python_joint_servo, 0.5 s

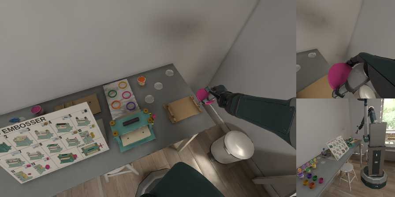R joints -34 10 132 -5 39, 444 304 1049, -5 42 -90, 100 8 -2, 80, tips 15 1 126, 21 98 126, 4 94 126. Torso joints 681. Base. Head 48 58. Camera -13 224 1618, 35 39 -85, 74 -67 0
arm.servo_j([-0.602, 0.176, 2.305, -0.082, 0.680])
arm.gripper.move(0.080)
arm.move_thumb(0.015, 0.001, 0.126)
arm.move_index(0.021, 0.098, 0.126)
arm.move_middle(0.004, 0.094, 0.126)
torso.move(0.681)
base.move(0.000, 0.000, 0.000)
head.move(0.836, 1.012)

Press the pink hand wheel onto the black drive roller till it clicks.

arm.servo_j([-0.606, 0.171, 2.311, -0.084, 0.682])
arm.gripper.move(0.065)
arm.move_thumb(0.017, 0.044, 0.122)
arm.move_index(0.020, 0.067, 0.128)
arm.move_middle(0.005, 0.084, 0.126)
base.move(-0.034, 0.001, -0.016)
head.move(0.834, 1.012)
